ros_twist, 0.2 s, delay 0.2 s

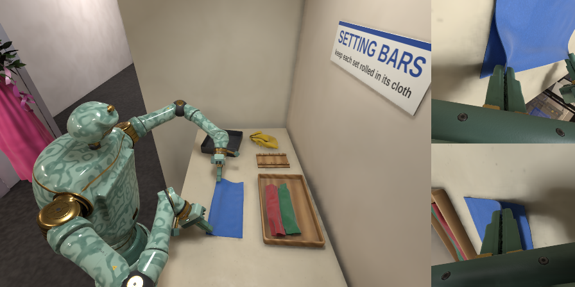R 520 -115 31, 66 -6 -75, -75 6 -66, 2. L 550 159 31, -5 -69 -72, -5 -72 70, 2. Base. Camera 614 -609 786, -7 82 -57, 100 5 -5

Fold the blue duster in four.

right_twist: {linear: {x: -0.012, y: 0.002, z: -0.025}, angular: {x: 0.00, y: 0.00, z: 0.00}}
right_gripper: {position: 0.000}
left_twist: {linear: {x: -0.011, y: -0.001, z: -0.021}, angular: {x: 0.03, y: 0.01, z: 0.00}}
left_gripper: {position: 0.002}
cmd_vel: {linear: {x: 0.000, y: 0.000}, angular: {z: 0.00}}
